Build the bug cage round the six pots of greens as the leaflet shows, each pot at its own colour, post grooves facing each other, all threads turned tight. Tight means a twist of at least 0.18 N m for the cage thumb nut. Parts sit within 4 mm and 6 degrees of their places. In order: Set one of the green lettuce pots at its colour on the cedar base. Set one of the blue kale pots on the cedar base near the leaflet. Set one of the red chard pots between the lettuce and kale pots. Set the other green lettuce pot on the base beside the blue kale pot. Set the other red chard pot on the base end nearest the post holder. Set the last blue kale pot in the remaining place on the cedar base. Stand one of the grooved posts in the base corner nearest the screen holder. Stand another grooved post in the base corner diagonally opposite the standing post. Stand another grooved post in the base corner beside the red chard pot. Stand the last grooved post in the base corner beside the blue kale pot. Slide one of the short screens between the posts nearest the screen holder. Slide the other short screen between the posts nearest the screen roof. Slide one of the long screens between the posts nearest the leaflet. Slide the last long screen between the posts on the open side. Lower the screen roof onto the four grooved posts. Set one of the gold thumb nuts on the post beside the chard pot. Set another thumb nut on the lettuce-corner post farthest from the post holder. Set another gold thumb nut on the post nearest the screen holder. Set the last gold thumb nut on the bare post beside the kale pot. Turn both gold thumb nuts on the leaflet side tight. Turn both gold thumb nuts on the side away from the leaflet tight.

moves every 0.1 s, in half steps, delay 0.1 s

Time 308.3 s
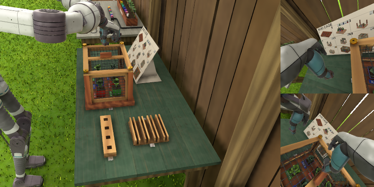C535 R466654605503600503571496570025t524527633i525590635m509554593e422579476 L453668663500600499430500429050t522489653i521392655m509446593e338602716

R552502419502458501500e481478444 L559464439502454501500t502490483i502510487
R551502423502460501500e482496454 L561474441502454501500t501495490i503509484
R548504424500462500500 L563482442502454501500t501496494i503508488
R548504424500460500500e485554467 L560488442502454501500t500496497i501503494
R550512418499458502500e486580475 L552494446502460501500t500499499i500499501
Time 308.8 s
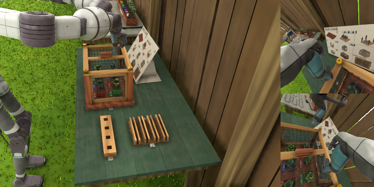C535 R480654583502600502539497592025t524527633i525590635m509554593e416577461 L469660648500600499467499406028t524476635i525409636m509446593e366604695

R554514413497454500500e491570488 L542496456502468501500t500496498i500503498m500500498e562494429
R556508410497454500500e498542503 L524494478501482498500t500500499i500502499m499500500e534484460
R552510416497454500500e504526518 L506496495t500500501i500502499
R541512431497460500500e508518526 Lt500501500m500500501
R531510451496470499500 L498502503500500500500
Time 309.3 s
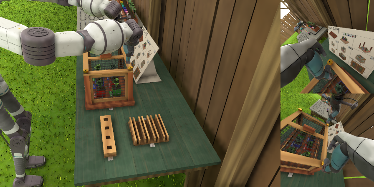C535 R494658560500600502498498600025t524527633i525590635m509554593e414592458 L476659640500600500485500401026t524474634i525410635m508446593e379603680

R519504474
R506504492497496500500 Lt500499500
hold
hold
hold
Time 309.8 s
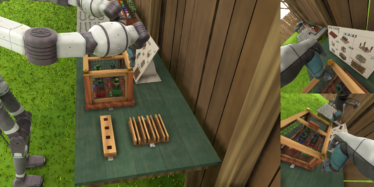C535 R497659555499600500488500599025t524527633i525590635m509554593e416594462 L476659640500600500486500401025t524473633i525410635m509446593e379604680

hold
L499502502
L500500503
hold
hold
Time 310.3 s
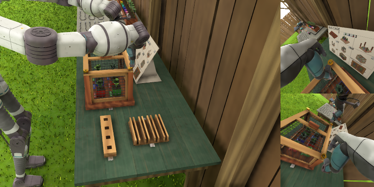C535 R497659555500600500488500599025t524527633i525590635m509554593e416594462 L476659641500600500486500401025t524473633i525410635m509446593e379604681

hold
R501514506t500502500i500498500 L500516507t500498500i500502500
R501528508i500498499 L499530512i500502499
R498536509i500498500 L501538513t501495499i501506498m500500497
R501532506500500497500i500499500 L503532510t500500499i500501500m500500501
R500530503t500503499i500497499m500500497 L502528504t500497499i500503499m500500499
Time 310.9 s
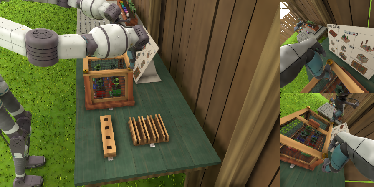C535 R497664556499600500488500599022t524528633i525588635m509554593e416596463 L476664643500600500486500401021t524471633i525413634m509445592e378606681

R500528500t500499500i500499500m500500501 L498530499t500501501i500498501m500500502
R500522500t500499500m500500501 L498526499t500501501
R500518500t500499500 L500518500m500500501
R500512500i500501500 L500510500
Re502496501
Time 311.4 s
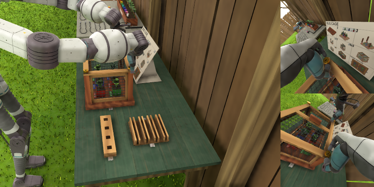C535 R497671557501600500488500599021t524529633i525586635m509554593e416600464 L476671643500600500486500401021t524470633i525413635m509446593e377610680

hold
R500502500
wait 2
R500504500 L502506501
R500506500i499502501 L502510501
Lt500501501
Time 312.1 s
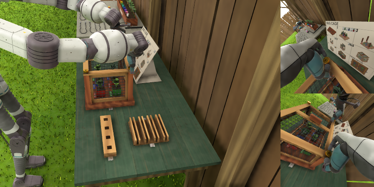C535 R497671557501600500488500599021t524529633i525586634m509554593e416600464 L476671643500600500486500401021t524470633i525413635m509446593e377610680

Ri499502502
R502506501 Lt500502502
hold
R502504501500496500500t500501501i500500502 L502506501t500500502i500502500
R502496501500474500500t500501500i500500501 L500498500t500496501i500505500e503490502
R502488501498452499500t500503499i500498500m500500498 L500490500
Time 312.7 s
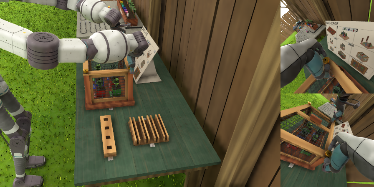C535 R496671557500600501485499599021t524529633i525586635m509554593e416600465 L476671643500600499486499401020t524470633i525414635m509446593e377610680

R502490504498442499500t500506498i501494498m500499496 L502490504i500505500
R501490506498440499500e526490583 Lt500498500i501505500
R496498505498438499500t500499501i500500501m500500502e524488589 Lt500503500i500505500
R498500503498444499500t500500502i500499502 Li500505500
R499500502499464502500t500501501i500497501 Li500505500
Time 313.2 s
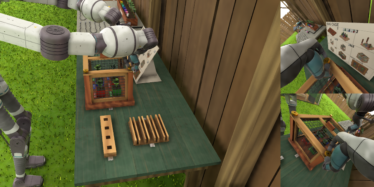C535 R496669557501600501436500577014t524533633i526582634m509553591e421599482 L476670643500600500486500401014t524468633i526422635m509446593e378608681

Rt500504500i501495500 Li500505500
Rt500504500i501495500 Lt500499500i500501500
R500500500t500501500i500499500 Lt500496499i500502498m500500498
Rt500503498i500497498m500500498 Lt501493498i501504497m500501496
R500502500500502500500t501505497i501495497m500499496 L500502500500502500500t501493498i501506497
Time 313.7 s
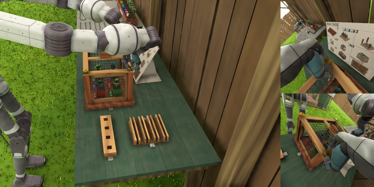C535 R496669557500600500429500570011t524535634i526579636m509554593e423599490 L476670643500600500486500401012t524468633i527425635m509446592e378608681

R500502500500516500500t501506497i501494497 L500500500500516500500t500494498i501507497m500500496
R501500498500532500500t501507498i501494498m500500496 L500500500500532500500i501508497m500500496
R500500497500552500500i501494498m500500496e484500424 L502500501500552500500m500500496
R501498496500572500500m500500496 L500500503500572500500m500500496
R501498496500584500500m500500496 L500502503500590500500e441476571
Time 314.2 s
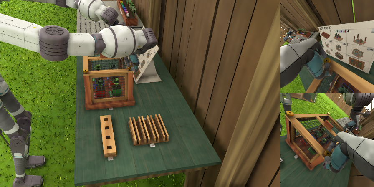C535 R497669557501600499453501588009t524536633i526578635m509553586e421599481 L477669643500600500457500410010t525465633i526424636m509446585e374607686

R498500496502588501500m500500496 L500502503498600499500m500500496
R500498497503584500500e465482405 L503500502497598500500
R500500497503578500500m500501497e474462424 L503502502496592499500m500500497e445482554
R500500497503570500500 L503500502497580498500m500499498
R500500497503564500500 L502500501497566498500
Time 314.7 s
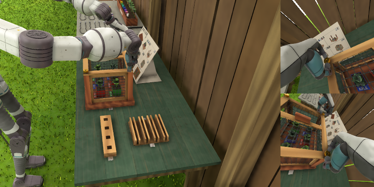C535 R497669556500600498527502596009t524536633i526578635m509554581e413594456 L477670644499600501403499475010t525465633i526424636m509446580e360601702

R498502499503558500500m500501498e490456473 L503502500496558499500
R498500499501554498500 L503500500497554500500e488484513
R498500499500552500500e499450494 L502500501497552500500e497476508
R497502500500552500500 L502502501497552500500
R496502499499554502500 L503500500498554499500
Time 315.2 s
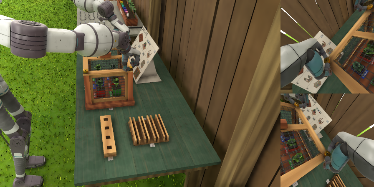C535 R497669555500600500572500570010t524537633i526578635m509555579e411582450 L478670644499600501404499527010t525465633i526424636m509445579e355597707

R496504499499556502500 L503502500498558499500
R498502499498560499500 L504500498497562500500
R498502499497564500500 L502500497499564502500
R498504499497570500500e518506533 L502500497499566502500
R497504500497582500500 L504500498499572502500e541548451
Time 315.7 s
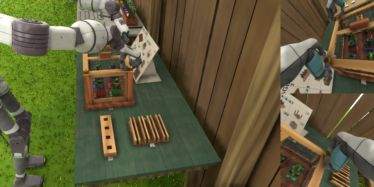C535 R496669555499600501598501521010t524537633i526578635m509555579e412581452 L478670643500600501434500575010t525465633i526424636m509445579e358600704

R496504502496596502500 L501502498500582500500
R496504502496604502500e535516588 L500502497502588501500
R496504502496604502500 L502502497502592501500
R496504502495596504500 L501502496500588503500
R496504502495584504500t501505498i500495498e524520589 L499502494502580504500t499497499i501507497m500499499
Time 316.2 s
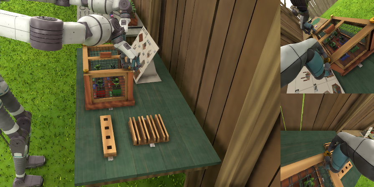C535 R495669555500600502577501437010t524536633i527578634m509555579e420585470 L478670642502600499507501600010t525465633i526424636m509445579e373607687

R496504502495564504500t500502499i500498499 L500502497503564502500t500499499i501503499
R496504502495544504500t501500500i500501500 L498500499503544502500t500501500i500500501m500501500
R496502502496512502500t500499500 L499500502503510502500i500499500m500501501
R498500499499480502500i500501500 L500498503504478501500t500501500
R498500499499450502500t500498500i500501500e492482454 L499498504503450502500t500501500i500499499e461506560
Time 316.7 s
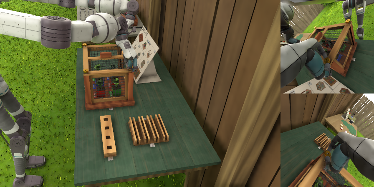C535 R495669556500600500549500413012t524535633i526579634m509555579e423589484 L478669642500600499542501591012t525466634i526422636m509445579e385604671

R501498498500430500500t500497500i500503500 L500498503502430501500t500503500i499498499
R501498498503412500500t500496500i500504500e477476416 L499498504500416500500t500506500i499493499m500500503
R502498497503400500500t500498500 L499498504498410499500i499492500m500500507
R502496497503398500500i499502500m500499506e466482408 L499496504497410498500t500501500i500495500m500501509e418502584
R501500498503400500500m500500507 L499498502498414496500t500498500i500499500m500500508
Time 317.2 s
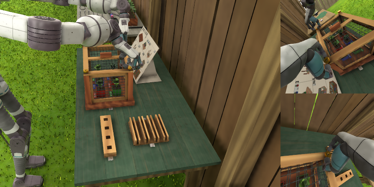C535 R496669555500600498595500470018t524531633i526583634m509555579e419583467 L478669643499600502473498596022t524472634i525415635m509446585e370607690

R503500500506410499500m500501509e470490433 L499498502498420496500t500496500i500501500m500500506
R504500501506422499500m500500507 L499500502497428498500
R506498502504428501500m500499506 L499500502497432498500m500500502
R503502502504434501500m500499504e491484481 L499500502498434499500
R504500501503440500500 L497500500500436497500e480496517
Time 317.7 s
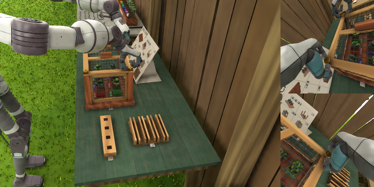C535 R496669555500600498589501545017t524532633i526584634m509554591e412581452 L478669644499600500417499556017t525468634i525415635m509446592e356603704

R504496501503444500500e498490496 L497500500500442497500
R503498500504448501500m500500501 L498500499500448497500
R504498501503450500500 L498500499500450500500
R503500502502448501500e498554503 L498502499500450500500
R503500502502446501500e498578509 L500500500501448498500
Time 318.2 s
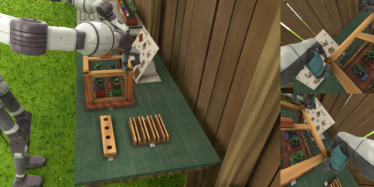C535 R497669556501600499556500583017t524532633i526584634m509554593e412580451 L477669644499600499400499508017t525468634i525415635m509446593e354603706

R502502501502444501500e500588517 L500498500503444500500
R502502501500436500500e506586536 L497502498502430501500
R502500501501428498500 L497500498502416501500
R499500504502418501500 L497500498502404501500e558518441
R501502506500412500500 L497502498502398501500
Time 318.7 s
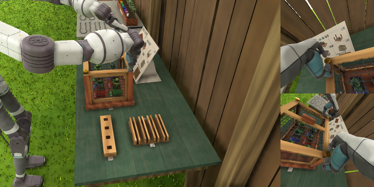C535 R497669556501600500499500600017t524532633i526584634m509554593e413600458 L477669644500600499416500445017t525468634i525415635m509446593e360607701

R500502507498414499500 L498502496503404502500e568518424
R498504506497420500500i500500501 L498504496502416504500i500501500
R499502504497434500500t500504500i500496501 L498502496502434504500t500497500i501505500
R499500504497452500500t500505500 L498502496503452502500t500496500
R497500500497474500500i500495500e510486547 L497504498503474502500i501505500
